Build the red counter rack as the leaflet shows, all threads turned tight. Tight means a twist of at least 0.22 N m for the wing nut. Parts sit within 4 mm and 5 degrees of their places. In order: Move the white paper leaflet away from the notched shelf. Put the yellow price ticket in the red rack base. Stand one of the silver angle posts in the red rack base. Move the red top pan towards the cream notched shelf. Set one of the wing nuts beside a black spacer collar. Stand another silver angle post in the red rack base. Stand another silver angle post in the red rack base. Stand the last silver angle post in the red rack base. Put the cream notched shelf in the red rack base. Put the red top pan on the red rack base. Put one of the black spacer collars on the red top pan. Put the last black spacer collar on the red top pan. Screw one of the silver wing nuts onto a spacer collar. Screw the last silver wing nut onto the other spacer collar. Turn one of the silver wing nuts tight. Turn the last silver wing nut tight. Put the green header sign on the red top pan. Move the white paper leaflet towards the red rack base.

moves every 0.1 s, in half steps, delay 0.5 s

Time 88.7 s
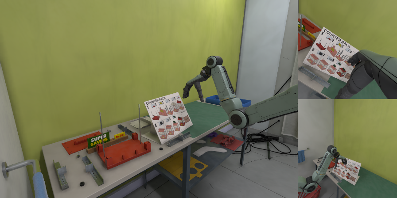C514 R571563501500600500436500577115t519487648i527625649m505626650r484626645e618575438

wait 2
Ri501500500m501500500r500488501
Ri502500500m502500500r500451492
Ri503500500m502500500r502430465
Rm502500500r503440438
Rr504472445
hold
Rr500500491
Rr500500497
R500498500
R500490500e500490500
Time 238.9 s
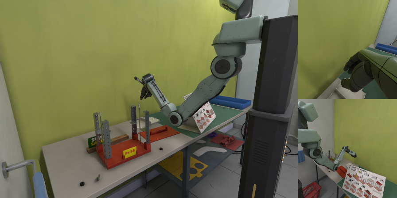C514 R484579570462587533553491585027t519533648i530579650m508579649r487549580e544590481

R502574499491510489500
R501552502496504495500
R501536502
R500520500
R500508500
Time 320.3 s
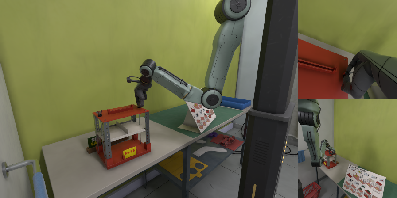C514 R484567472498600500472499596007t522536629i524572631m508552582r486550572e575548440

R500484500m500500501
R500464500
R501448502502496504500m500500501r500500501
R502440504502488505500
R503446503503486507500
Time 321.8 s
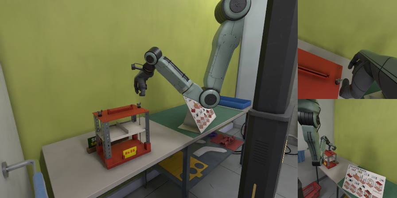C514 R484550472491600503461494592023t522527628i523585630m508552590r486548580e573548441

Rt502469518i498528516
Rt498468510i500527506
Rt497478502i500515500
Rt496491499i500508499
Rt498497499
hold
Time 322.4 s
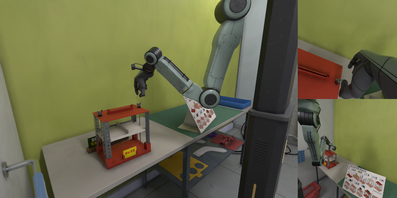C514 R484550472491600503461494592035t523520638i520597642m508552590r486548580e573548441

Rt500504501i500499500
R501494502502490504500t500508501i500497501
R501488506506476508500t500511501i500494501
R504480509510460513500t500511500i500493500
R504472509514448516500t500511500i500491500
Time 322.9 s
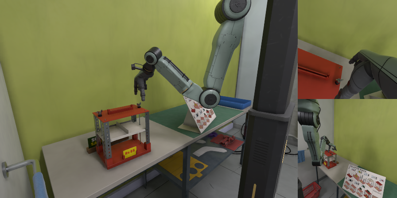C514 R484550472491600503461494592082t520488648i520625648m508552590r486548580e573548441

R505468506518442516500t500510500i500491500
R504470505520438515500t500511500i500490500
R504476505517438510500t500511500i500489500
R503484503516438502500t500511500i500489500
R502494504515438493500t500510500i500490500
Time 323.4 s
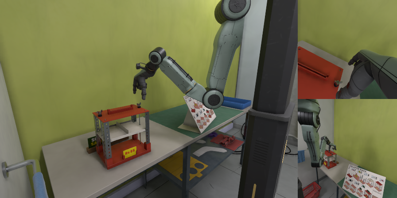C514 R484548474485599505446488583066t520499649i520616650m508552590r486548580e580549441

R501504506511438484500t500509500i500490500
R501516508505438476500t500508500i500489500
R502526510500438470500t500503499i500494499m500500499r500500499
R504534509499446468500t500498500i500499500m500501500r501500500
R504542509497456473500t500499500i500498500
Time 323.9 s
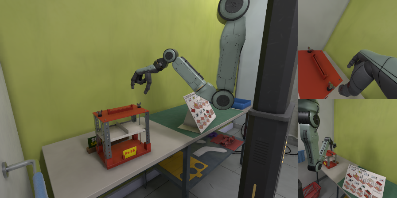C514 R485541475472596509411471537041t519515649i520600650m508552590r486548580e591550440

R504546505496470482500t500502500i500497500
R503542503498488490500t501515497i502485497m500500497r500500497
R502530499t500502500i499499500m500499500r499500500
R502512499500500500500t500503500i500497500r499500500
R500502500t499494501i498506501m500500502
